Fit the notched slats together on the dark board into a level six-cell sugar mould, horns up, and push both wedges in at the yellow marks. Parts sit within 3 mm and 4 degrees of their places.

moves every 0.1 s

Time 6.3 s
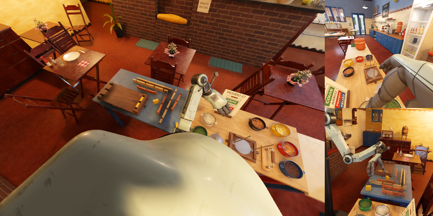C560 R601656349551583523547496412115t519487648i527625649m505626650r484626645e526652290 E535560

hold
B500500501
B500500504
B500500508
B500500512
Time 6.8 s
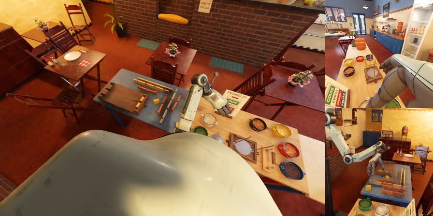C560 R601656349551583523547496412115t519487648i527625649m505626650r484626645e526652290 E535560

B499500516
B499500520
R499500500 B499500523
B499500527
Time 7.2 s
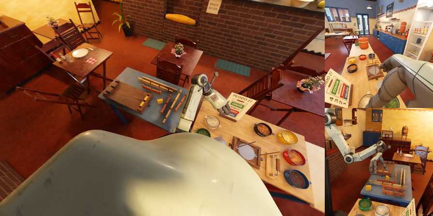C560 R601656349551583523547496412115t519487648i527625649m505626650r484626645e526652290 E535560

B499500530
B499500534
B499500537
B499500540
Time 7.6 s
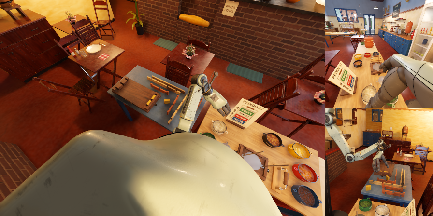C560 R600656349551583523547496412115t519487648i527625649m505626650r484626645e526652290 E535560

B498500543
B498500547
R499499500 B498500550
B499500552
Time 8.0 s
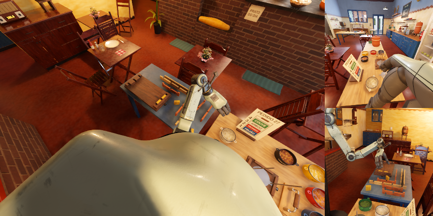C560 R600656349551583523547496412115t519487648i527625649m505626650r484626645e526652290 E535560

B498500554
B498500557
R500500500 B498500559
B498500561
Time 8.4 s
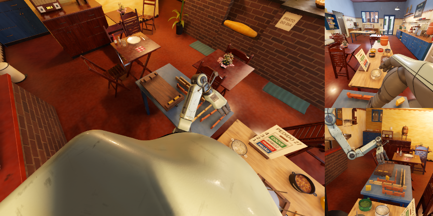C560 R600656349551583523547496412115t519487648i527625649m505626650r484626645e526652290 E535560

B498500563
B498500564
B498500566
B497500567
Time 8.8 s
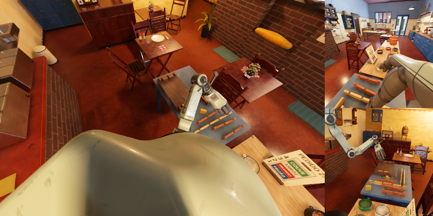C560 R600656349551583523547496412115t519487648i527625649m505626650r484626645e526652290 E535560

R499500500 B497500568
B498500569
B498500570
B497500570
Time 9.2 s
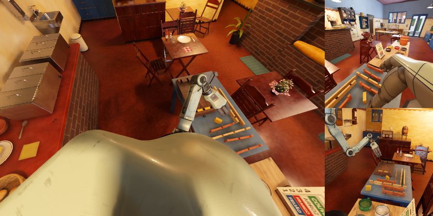C560 R600656349551583523547496412115t519487648i527625649m505626650r484626645e526652290 E535560

B497500570
B498500570
B498500570
B498500570
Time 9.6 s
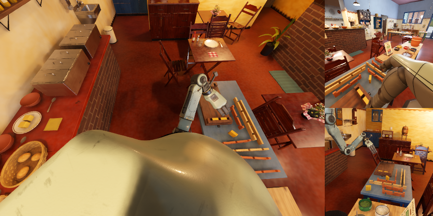C560 R600656349551583523547496412115t519487648i527625649m505626650r484626645e524652291 E535560

B497500569
B497500568
B498500567
B498500565
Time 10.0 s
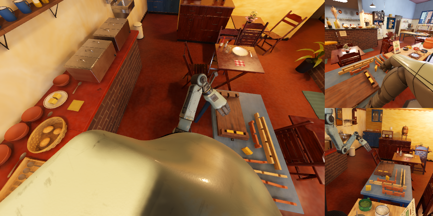C560 R600656349551583523547496412115t519487648i527625649m505626650r484626645e526652290 E535560

B498500563
R501500500 B498500562
B498500561
B497500559
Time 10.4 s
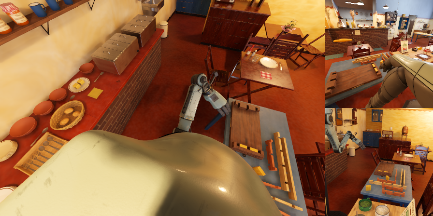C560 R600656349551583523547495412115t519487648i527625649m505626650r484626645e525651290 E535560

B498500556
B498500554
B498500551
B498500548
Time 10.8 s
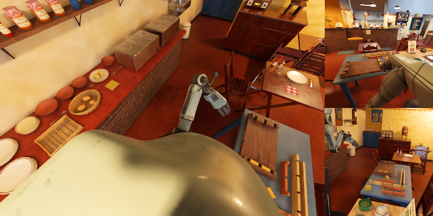C560 R600656349551583523547495412115t519487648i527625649m505626650r484626645e526651290 E535560

B499500546
R500500499 B499500543
B498500539
B498500536
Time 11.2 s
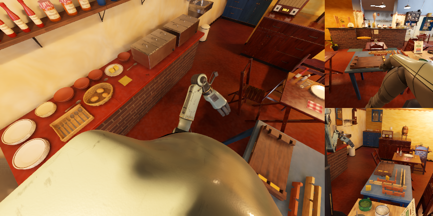C560 R600656349551583523547495412115t519487648i527625649m505626650r484626645e526652290 E535560

B499500533
B499500529
R501500500 B499500526
B499500522
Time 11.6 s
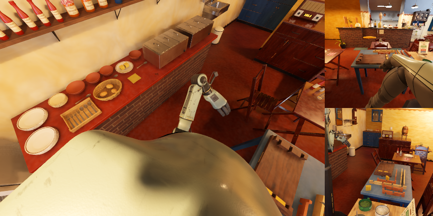C560 R600656349551583523547496412115t519487648i527625649m505626650r484626645e526652290 E535560

B499500518
R501500499 B500500514
B500500511
B500500507
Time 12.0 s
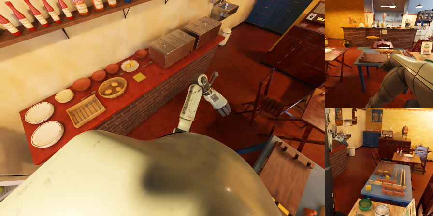C560 R601656349551583523547496412115t519487648i527625649m505626650r484626645e527652290 E535560

hold
B501500498
B502500493
B504500486
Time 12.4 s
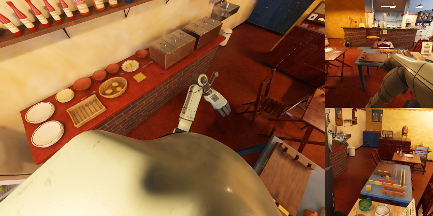C560 R601656349551583523547496412115t519487648i527625649m505626650r484626645e527652290 E535560

B507500479
B509500473
B511500468
R501500500 B513500463
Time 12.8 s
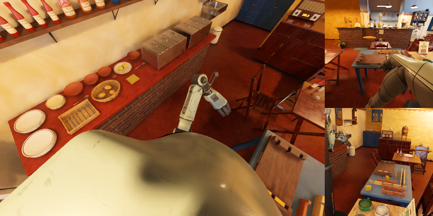C560 R601656349551583523547496412115t519487648i527625649m505626650r484626645e526652290 E535560

R501500499 B515499458
B516499453
B517499450
B519499446
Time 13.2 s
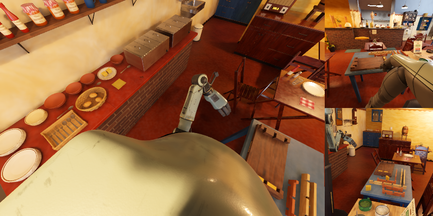C560 R601656349551583523547496412115t519487648i527625649m505626650r484626645e527652289 E535560

B521499442
R501500500 B521499439
B522499437
B523499435
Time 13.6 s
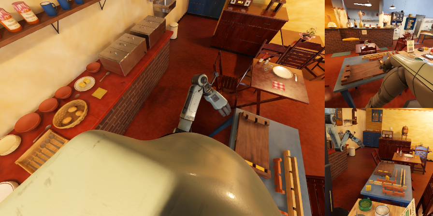C560 R601656349551583523547496412115t519487648i527625649m505626650r484626645e527652289 E535560

B524498433
B524498431
B523498433
B523498434
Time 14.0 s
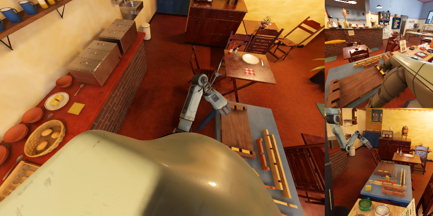C560 R601656349551583523547496412115t519487648i527625649m505626650r484626645e529652290 E535560

B524498434
B523498436
B522498438
B522498440
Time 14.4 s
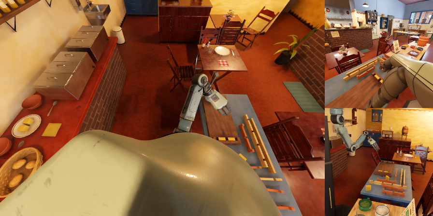C560 R601656349551583523547496412115t519487648i527625649m505626650r484626645e526652289 E535560

B521499443
B519499447
B518499448
B516499452
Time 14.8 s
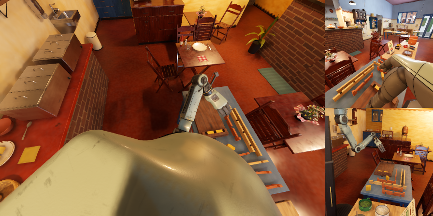C560 R601656349551583523547496412115t519487648i527625649m505626650r484626645e527652289 E535560

B514499458
B513499463
B512499468
R499500500 B509499473
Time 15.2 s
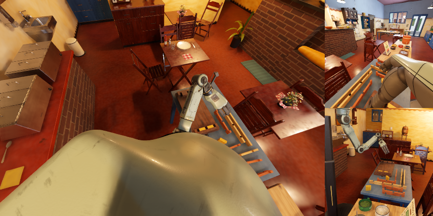C560 R601656349551583523547496412115t519487648i527625649m505626650r484626645e526652290 E535560

B507499479
B505499485
R498499500 B503499491
hold
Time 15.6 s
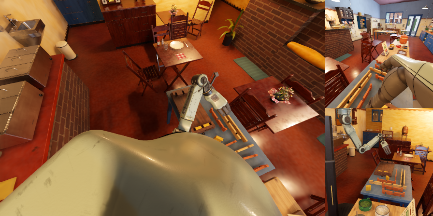C560 R601656349551583523547496412115t519487648i527625649m505626650r484626645e526652290 E535560

hold
B500500500
R500502500
R500508500e500508500
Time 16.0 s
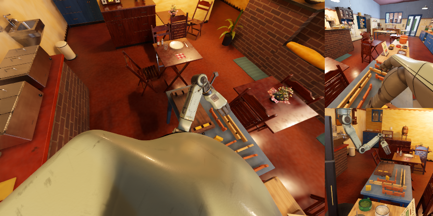C560 R601656349551583523547496412115t519487648i527625649m505626650r484626645e526652290 E535560

R500516500e500517500
R500522500e500521499
R500525500e500521498
R500522500e500520499
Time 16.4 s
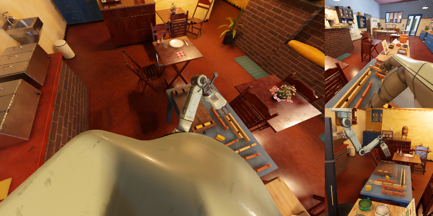C560 R601658349551583523547496412115t519487648i527625649m505626650r484626645e526652289 E535560

R500520500e500520500
R500519500e500520500
R500520500e500520500
R500519500e500520500
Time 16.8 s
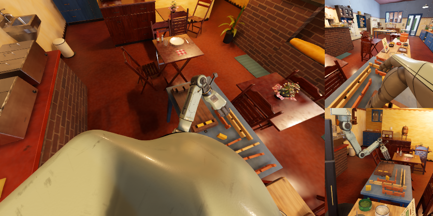C560 R601658349551583523547496412115t519487648i527625649m505626650r484626645e526653289 E535560

R500518500e500520501
R500514500e501519502
R500507500e501512502
hold
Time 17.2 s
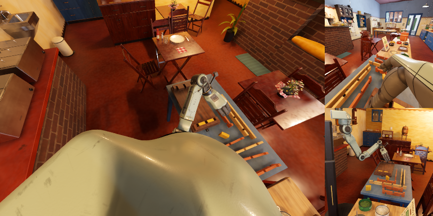C560 R601656349551583523547496412115t519487648i527625649m505626650r484626645e526652290 E535560

hold
hold
hold
hold
E488496
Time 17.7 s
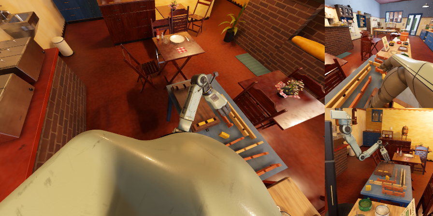C560 R601656349551583523547496412115t519487648i527625649m505626650r484626645e526652290 E535560

E462488
E429477
E400467
E384462
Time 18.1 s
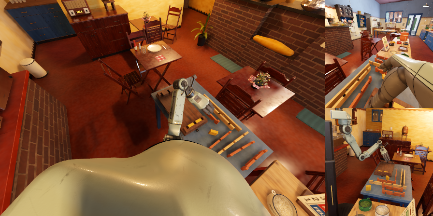C555 R568658369544583535568496426115t519487648i527625649m505626650r484626645e511653293 E521555

E385462
E404469
E438480
hold
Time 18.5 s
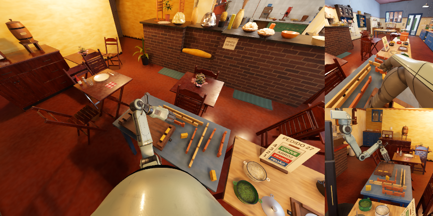C547 R504660382524583550593496462115t519487648i527625649m505626650r484626645e484656289 E495547

hold
hold
hold
hold
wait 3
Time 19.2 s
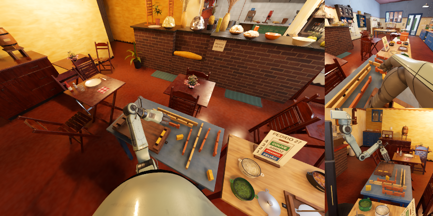C546 R497661382522583551594496466115t519487648i527625649m505626650r484626645e482656288 E493546

Ri501500500m501500500r500482501
Ri503500500m502500500r500449490
Rm503500500r502426457
Rr503443438
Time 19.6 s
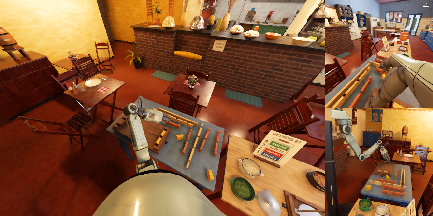C546 R497661382522583551594496466115t519487648i530625649m508626650r485559620e482656288 E493546

Rr503475447
hold
Rr500501492
Rt500501500i500496501m500499500
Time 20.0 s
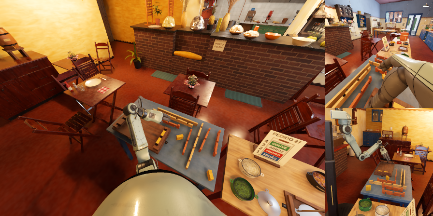C546 R497661382522583551594496466115t519487647i530625649m508626650r487549581e482656288 E493546

R501501500500499500500t500504501i500493501m500496500
R503501499499498500500t500507501i500490501m500492500
R506503498498494501500t500510501i501490500m500490500
R510505497497490501500t500511500i501490499m500489500
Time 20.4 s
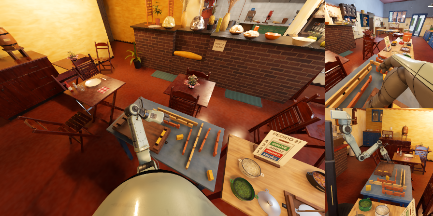C546 R499662382518584551596496473099t520496649i531612650m508616650r486549580e484657287 E493546

R514506496495487501500t500511500i500490500m500489500
R516507495494484501500t500511500i500490500m500489500
R517507495494483501500t500511500i500489500m500489500
R517507495494483501500t500511500i500489500m500489500
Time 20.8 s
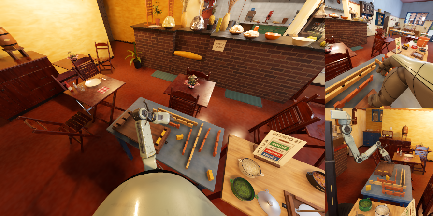C546 R505665380506588546600496494075t520508649i531601650m508604650r486549580e490661280 E493546

R516507495494483500500t500511500i500489500m500489500
R516508495494483500500t500510500i500489500m500489500
R516508495495484499500t500510500i500489500m500489500
R516508495495484499500t500509500i500489500m500489500
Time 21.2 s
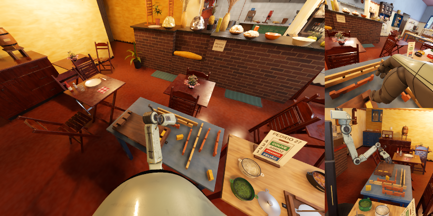C546 R512669377494593537597496524046t520522649i531585650m508589650r486549580e496664273 E493546

R516508495494483498500t500509500i500495500m500489500
R515507496494483498500t500510500i500495500m500495500
R515508496494483498500t500503500m500495500
R515508495495483497500t500504500
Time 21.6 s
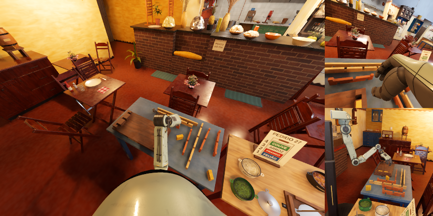C546 R519673374489596525587497550030t520531649i531579650m508580650r486549580e500665269 E493546

R515507495495483497500i500498499r500500499
R515508495495484497500t500508498i500496499m500496499r500500498
R515508496496484496500t500502500i500501500m500500499r500499500
R515508496496483495500i500501501m500501500
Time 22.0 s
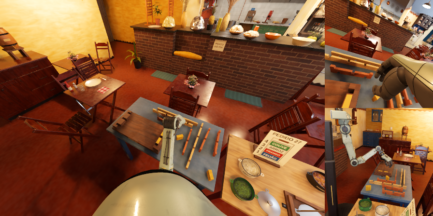C546 R525676372489598515571497571023t520535648i531577650m508577649r486548579e503666266 E493546

R514508495496483495500r500500501
R514508495496483495500
R515508495496483495500
R515508495497483495500
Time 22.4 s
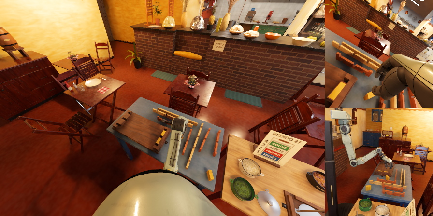C546 R531680370493599507552498585026t520534649i531578650m508579650r486548580e506666265 E493546

R514508495497484495500
R513508495497484494500
R513508495498483494500
R514508495498483494500
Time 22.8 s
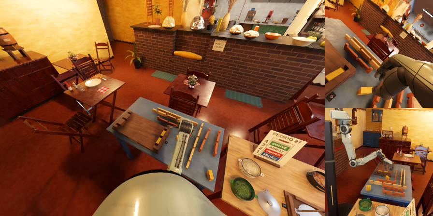C546 R539684367501600502525498597026t520534649i531578650m508579650r486549580e508666264 E493546

R514508494498483494500
R514508494499483494500
R514508494500483494500
R513508494500483494500
